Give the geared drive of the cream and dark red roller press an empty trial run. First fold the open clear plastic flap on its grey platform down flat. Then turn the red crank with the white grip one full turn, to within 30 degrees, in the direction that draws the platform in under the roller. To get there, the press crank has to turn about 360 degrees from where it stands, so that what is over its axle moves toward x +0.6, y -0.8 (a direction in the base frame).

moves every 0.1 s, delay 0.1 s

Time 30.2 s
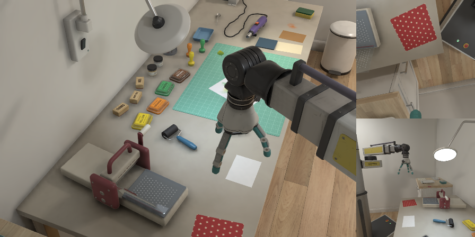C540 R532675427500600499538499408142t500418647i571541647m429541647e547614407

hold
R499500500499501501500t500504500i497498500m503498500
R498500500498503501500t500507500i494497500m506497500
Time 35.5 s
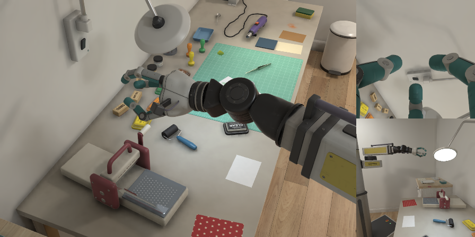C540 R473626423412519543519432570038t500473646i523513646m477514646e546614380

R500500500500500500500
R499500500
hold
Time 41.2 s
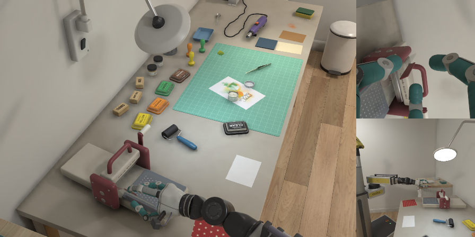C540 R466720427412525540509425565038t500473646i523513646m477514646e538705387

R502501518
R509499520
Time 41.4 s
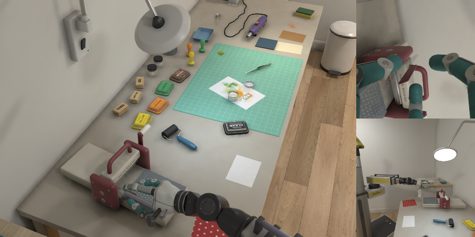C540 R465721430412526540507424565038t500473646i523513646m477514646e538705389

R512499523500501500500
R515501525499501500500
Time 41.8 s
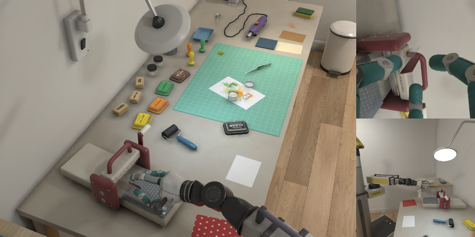C540 R471721441412526541508425565038t500473646i523513646m477514646e542705399

R511503521488505504500
R509503517485505505500
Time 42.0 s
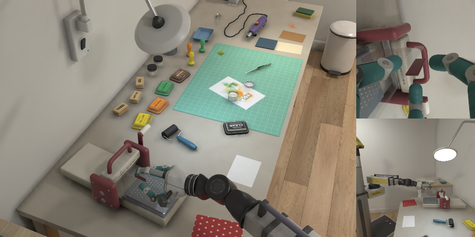C540 R474721446413527541511430570038t500473646i523513646m477514646e544705402

R508503516483506506500
R507504515482506506500
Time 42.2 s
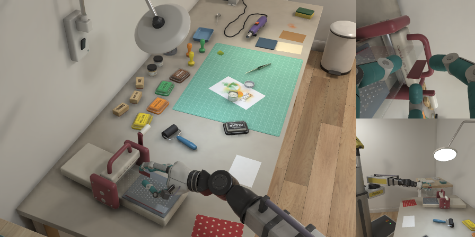C540 R475722448413528541515436575038t500473646i523513646m477514646e544705404

R506504514483506506500
R506505514483506505500
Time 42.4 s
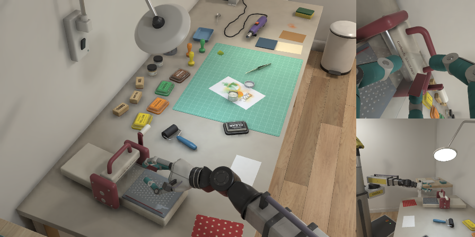C540 R476723452414529541521447582038t500473646i523513646m477514646e545705407

R506506514482507505500
R507508516482507504500
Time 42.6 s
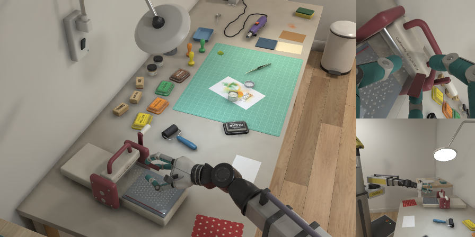C540 R478724455414532541528462588038t500473646i523513646m477514646e546705411

R507510516482507503500
R506513516482506501500
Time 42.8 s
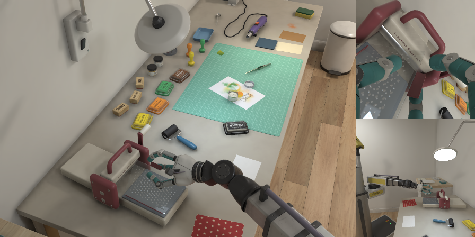C540 R479725458415534541532472590038t500473646i523513646m477514646e546705412

R505516516482506499500
R505518516482507498500
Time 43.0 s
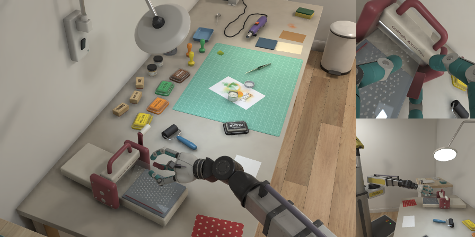C540 R481728461417538540537484592038t500473646i523513646m476514646e546705416

R505519514482507497500
R503520513483507495500
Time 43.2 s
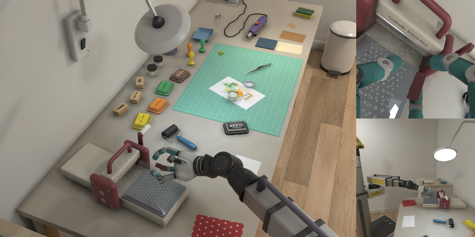C540 R482732465419544539541496591038t500473646i523513646m476514646e546705420

R502521512483507494500
R501519510484507495500
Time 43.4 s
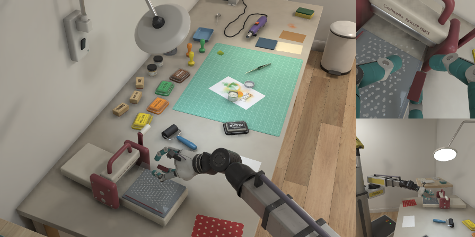C540 R483736467422552536546506589038t500473646i523513646m476514646e544705424

R501516508486506496500
R501512507489505497500
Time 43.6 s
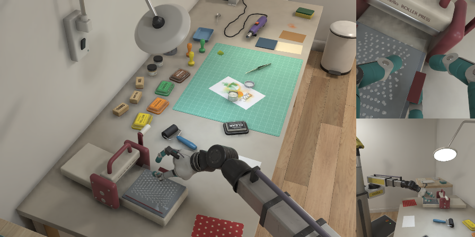C540 R483741469426558534550514585038t500473646i523513646m476514647e542705428

R502509507492504497500
R502508506495502497500
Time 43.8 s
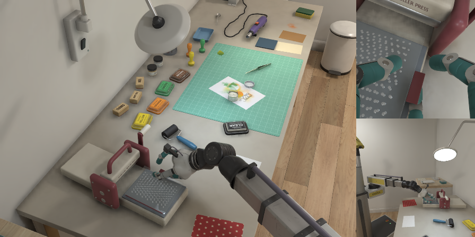C540 R483744471429563531554520582038t500473646i523513646m476514647e541705431

R502508505497501496500
R501506504498500496500
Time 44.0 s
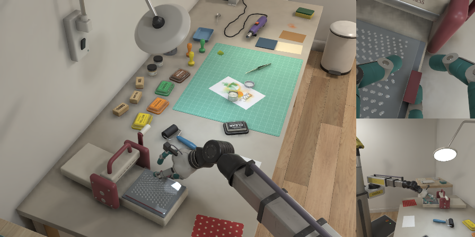C540 R484745472431566530556522580038t500473646i523513646m476514647e540705433

R501505503499500497500
R500504502499500497500
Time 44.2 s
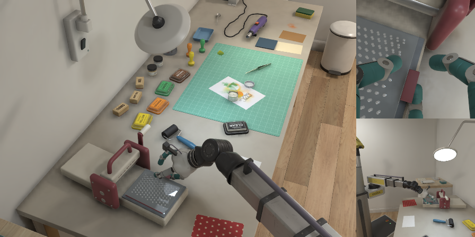C540 R484747473433568529557522579038t500473646i523513646m476514647e539705434

R500503501
R500502501499500498500
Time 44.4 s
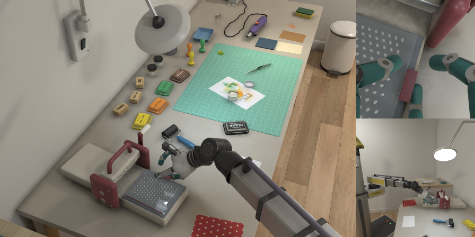C540 R484748474434570529557522579038t500473646i523513646m476514647e538705435

R500502501
R500502501500500499500
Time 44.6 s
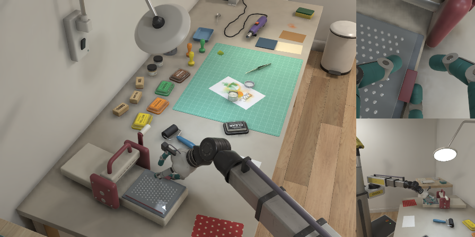C540 R484748474436571528558521579038t500473646i523513646m476514647e538705436

R501502502500500499500
R502501503
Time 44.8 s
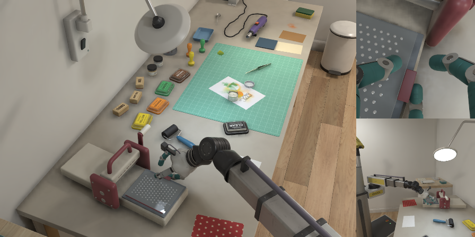C540 R484749474436571528558521579038t500473646i523513646m477514646e538705436

R502501504
R502500503
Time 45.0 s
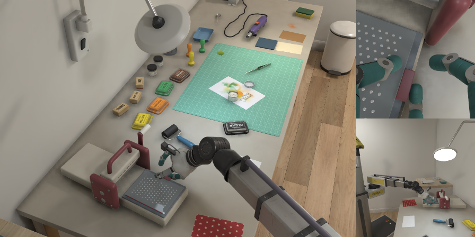C540 R485749475436572528558521579038t500473646i523513646m477514646e538705437

hold
R500500500
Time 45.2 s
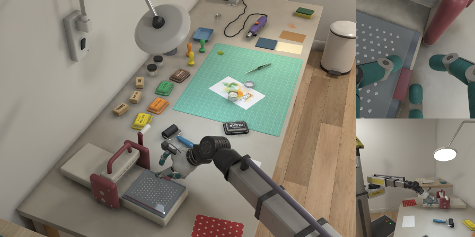C540 R485749475436572528558521579038t500473646i523513646m477514646e538705437

hold
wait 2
R501498503499501501500t500503500i497499500m503498500
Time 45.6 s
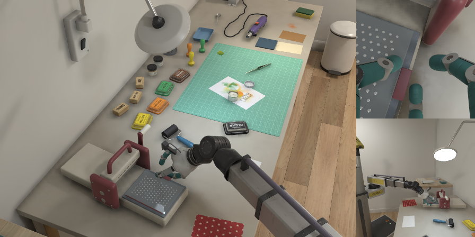C540 R485749475436572528558521579038t500473646i523513646m477514646e538705437

R503496507498502504500t500504500i496498500m504497500
R505493512497503507500t500504500
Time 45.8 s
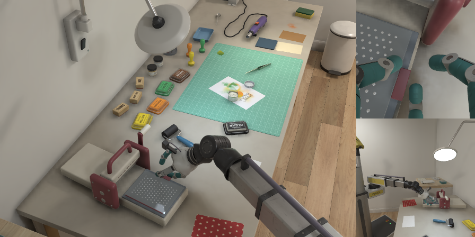C540 R485748476436571528558522578035t500475646i522513646m478513647e538705438

R506490516496504509500t500503499i496498499m504498499
R506487520494505511500t500510496i488493494m512493494
